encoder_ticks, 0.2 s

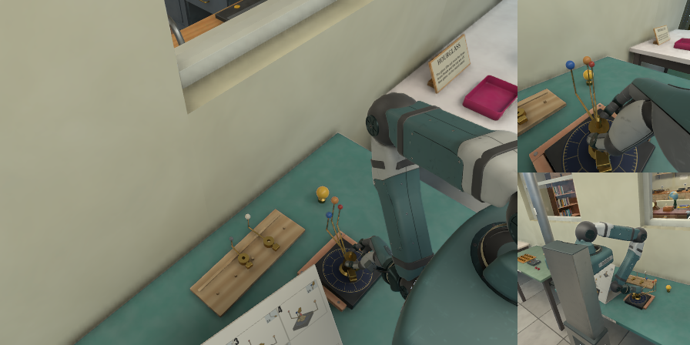R joints 25 101 119 -94 56, 355 -94 93, 61 27 -75, 41 -91 0, 13, tips 15 28 124, 15 67 125, 7 45 63. Torso joints 953. Base. Camera 94 458 1062, 49 -46 -74, -71 -71 -3
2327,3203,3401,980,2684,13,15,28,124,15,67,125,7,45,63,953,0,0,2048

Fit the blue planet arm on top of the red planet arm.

2327,3227,3368,990,2683,0,17,47,118,17,49,119,7,44,63,953,0,0,2048
